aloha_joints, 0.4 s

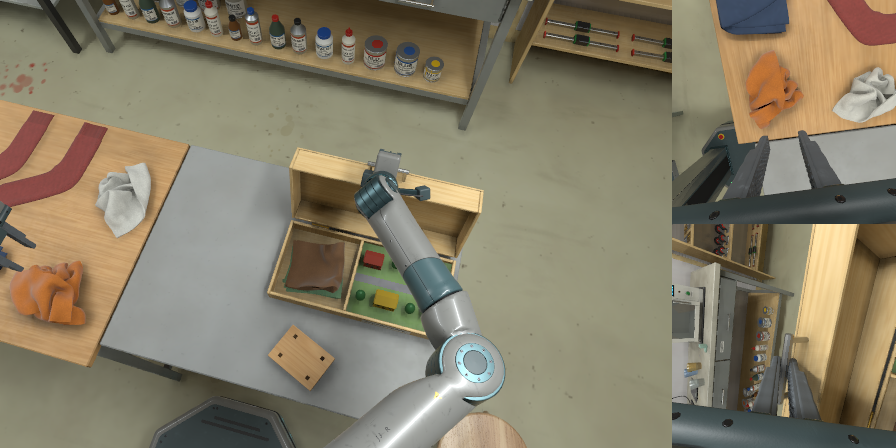R joints 78 44 -85 84 -133 54 -36, 857 -318 286, 70 0 -71, -71 1 -70, 12. L joints 90 77 -95 128 -93 87 -39, 439 414 286, 0 0 -100, 100 0 0, 44. Torso joints 854. Base. Camera 268 -339 1265, 39 10 -92, 25 -97 0
[1.578, 1.352, -1.653, 2.233, -1.622, 1.511, -0.687, 0.34, 1.359, 0.762, -1.486, 1.474, -2.327, 0.945, -0.627, 0.09, 0.854, 0.000, 0.000, 0.000]

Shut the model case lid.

[1.579, 1.355, -1.653, 2.237, -1.623, 1.511, -0.686, 0.34, 1.362, 0.809, -1.481, 1.571, -2.340, 0.981, -0.597, 0.07, 0.855, 0.000, 0.000, 0.000]
